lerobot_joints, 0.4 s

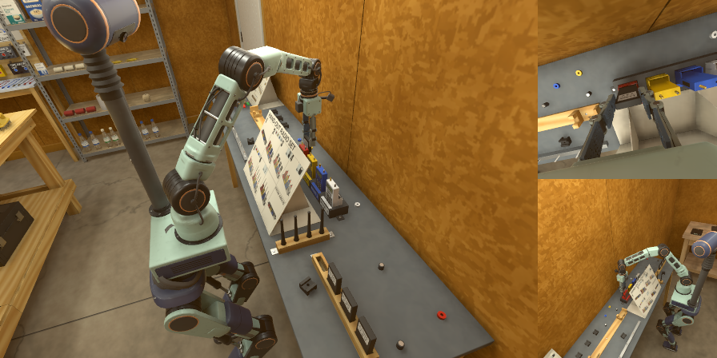R joints -15 35 21 78 -13 68 38, 526 274 1007, 1 1 -100, -2 -100 -1, 50. Torso joints 329. Base. Camera 114 -658 1590, 18 77 -61, 95 -30 -9
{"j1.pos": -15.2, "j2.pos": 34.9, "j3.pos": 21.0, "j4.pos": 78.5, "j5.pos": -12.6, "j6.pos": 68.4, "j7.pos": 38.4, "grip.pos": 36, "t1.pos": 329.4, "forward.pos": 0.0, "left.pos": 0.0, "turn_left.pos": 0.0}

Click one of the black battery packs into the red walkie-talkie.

{"j1.pos": -15.5, "j2.pos": 36.5, "j3.pos": 20.5, "j4.pos": 80.5, "j5.pos": -13.0, "j6.pos": 65.0, "j7.pos": 38.8, "grip.pos": 29, "t1.pos": 329.3, "forward.pos": -0.2, "left.pos": 0.2, "turn_left.pos": 0.0}
